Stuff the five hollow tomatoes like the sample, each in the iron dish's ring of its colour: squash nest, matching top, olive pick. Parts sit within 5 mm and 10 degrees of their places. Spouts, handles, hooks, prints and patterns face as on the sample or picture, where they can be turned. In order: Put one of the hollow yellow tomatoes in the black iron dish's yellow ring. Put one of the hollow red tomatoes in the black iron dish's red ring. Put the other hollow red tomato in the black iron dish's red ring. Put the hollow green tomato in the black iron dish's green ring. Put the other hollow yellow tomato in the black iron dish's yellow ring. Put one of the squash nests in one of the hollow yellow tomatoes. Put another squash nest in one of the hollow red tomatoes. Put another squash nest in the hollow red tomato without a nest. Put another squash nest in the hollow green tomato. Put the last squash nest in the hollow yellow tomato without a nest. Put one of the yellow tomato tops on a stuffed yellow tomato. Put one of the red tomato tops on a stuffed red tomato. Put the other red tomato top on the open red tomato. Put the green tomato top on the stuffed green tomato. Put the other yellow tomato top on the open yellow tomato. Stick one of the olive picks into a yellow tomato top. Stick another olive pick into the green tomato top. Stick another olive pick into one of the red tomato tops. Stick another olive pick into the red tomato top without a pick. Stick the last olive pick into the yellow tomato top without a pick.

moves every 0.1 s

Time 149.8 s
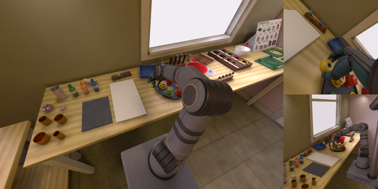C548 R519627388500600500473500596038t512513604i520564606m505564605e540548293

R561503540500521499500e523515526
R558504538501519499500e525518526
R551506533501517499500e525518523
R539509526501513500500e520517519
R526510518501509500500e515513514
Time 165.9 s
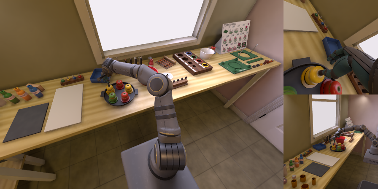C549 R434626396500600500437500578026t513520604i520559605m505559605e516572332

Rt500499501
R500508501
hold
Rt501497501
R500507502
R500503502
R500497501
R502489501t501497501
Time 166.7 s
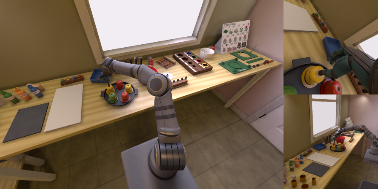C549 R434626396500600500437500578026t513520604i520559605m505559605e516573332

R506482501501501500500
R521477502501505501500t500499500
R538478504500508501500t499501499
R555484505500512500500
R566490506500514500500
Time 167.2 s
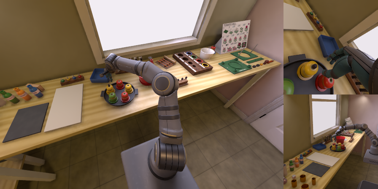C549 R443619397500600500443499582028t513518604i520559605m505559605e522567328

R572495506500516500500t500501500
R575498506500516500500
R575499507499517500500
R576500507499517500500
R576500507499517499500e523484472
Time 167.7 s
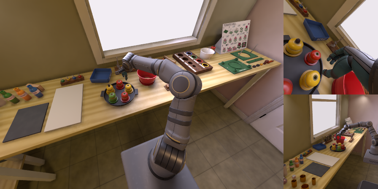C549 R471618400499600501461499592027t513519604i520559605m505559605e536559319

R576500507500516499500e520486473
R576500506500516499500e517488475
R576501506500517500500
R576501507500517500500
R576500507499517500500
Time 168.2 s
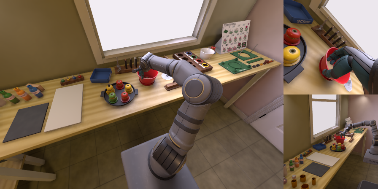C549 R500618403499600501483499598027t513519604i520559605m505559605e543555309

R576500507499516500500
R576500507500517500500
R576501507500517500500
R576502507500517499500
R575504507500516499500
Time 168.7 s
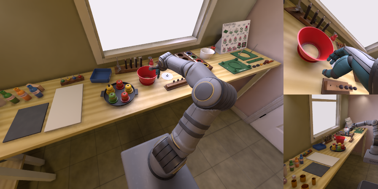C549 R529618405499600500505500600027t513519604i520559605m505559605e549555305

R574506507500516499500
R571509506500515500500
R564512506500514500500
R550515504500511500500
R534516503500508500500
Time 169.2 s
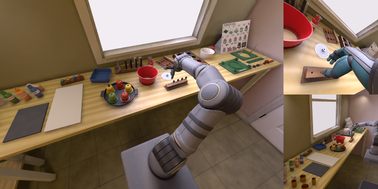C549 R555622408499600500524500597027t513519604i520559605m505559605e555559305

R519513502
hold
hold
hold
hold
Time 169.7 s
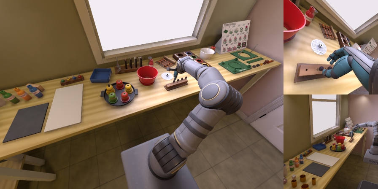C549 R560625408499600500528500596027t513519604i520559605m505559605e557560306

R499506499
R499513498
R499519498
R499521499
R499518500
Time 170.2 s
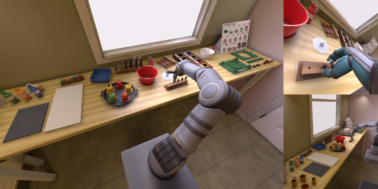C549 R560630408499600500528500596027t513519604i520559605m505559605e557561307

R499514500t500502500i500498500m500498500
R500509500t500508500i500492500m500492500
Rm501494500
Rt500505499i499498499m500498499
R500501501t499500500i500499500m500498500
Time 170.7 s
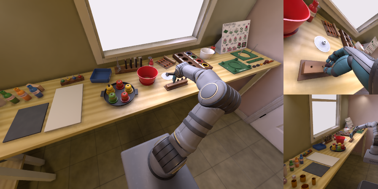C549 R560634408499600500528500596014t513527604i520553605m505553605e557561307

Rt500503500i500496500m500496500
Rt500502501i500497501
R500496500t500504500i500496500m500496500
R500492500t500502500i500499500m500499500
R500487500t501506498i499498499m500498499e495495497
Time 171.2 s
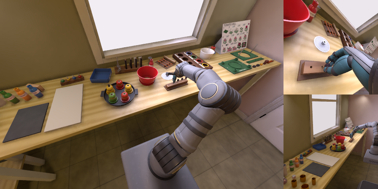C549 R560633408499600500528500596010t513527605i520550606m505550605e557561307

R499483500t501510496i499496498m500497498e495494496
R499480500m500496498
R498477500t501510497i499494498m500494498
R492471498500498500500
R482466495500496500500
